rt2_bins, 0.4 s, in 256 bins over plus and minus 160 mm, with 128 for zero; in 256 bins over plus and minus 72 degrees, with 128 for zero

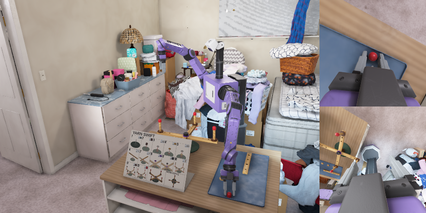R 497 -132 1338, 0 0 -100, 0 -100 0, 94. L 359 858 824, 17 40 -90, 93 -37 1, 35. Base. Camera 904 1907 1770, -16 -92 -34, -98 20 -6

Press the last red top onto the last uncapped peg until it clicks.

0 128 128 128 128 128 128 0 128 127 128 128 128 128 223 128 128 128
